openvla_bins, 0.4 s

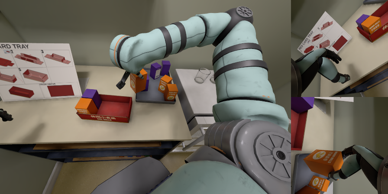R -34 -108 436, 39 29 88, -57 -68 47, 52, tips 13 8 105, 18 72 106, 3 72 105. L -480 100 320, -7 65 76, 17 76 -63, 49, tips 13 -9 104, 17 -71 105, 3 -70 105. Base. Head -30 43. Camera 504, 7 -64 -76

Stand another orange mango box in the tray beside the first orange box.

64 149 106 138 71 70 117 128 128 128 128 128 128 128 128 128 128 128 128 128 128 128 155 128 128 128 128 128 128 128 128 128 128 128 128 128 128
